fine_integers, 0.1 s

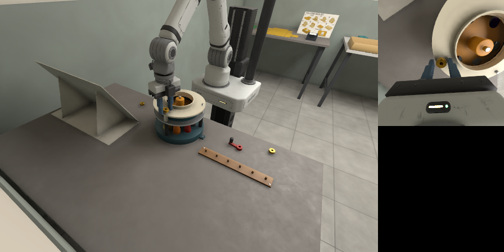R 550 39 168, 0 0 -100, -98 22 0, 34. Base. Camera 993 458 578, -64 -44 -63, -59 80 5
54951,3892,16832,-19611,24537,-37,3409,0,0,0

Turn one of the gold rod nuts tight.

54966,3894,16908,-25130,18837,-32,3408,0,-1,0
